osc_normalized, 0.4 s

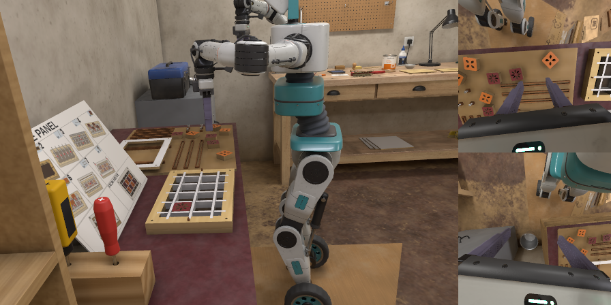R 310 -208 281, 0 0 -100, 0 100 0, 128. L 343 314 116, 0 0 -100, -33 94 0, 60. Base. Camera -19 1447 450, 23 -91 -35, -97 -23 -5

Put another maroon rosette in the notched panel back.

[0.000, 0.000, 0.000, 0.000, 0.000, 0.000, -1.00, 0.047, -0.364, -0.256, -0.001, 0.003, 0.020, 0.06, 0.000, 0.000, 0.000]
